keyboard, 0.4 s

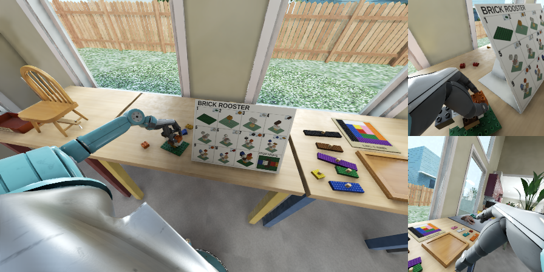R 600 271 76, 41 71 58, 87 -50 1, 96, tips 15 -12 123, 21 106 124, 4 106 125. L -133 502 474, 47 85 -25, -48 1 -88, 15, tips 18 -25 124, 15 -66 125, 7 -45 62. Base. Head 36 46. Camera 584, 0 72 69, 100 0 0

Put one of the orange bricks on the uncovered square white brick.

L> d2 r4 x15 thumb 0 13 4 index -2 -12 5
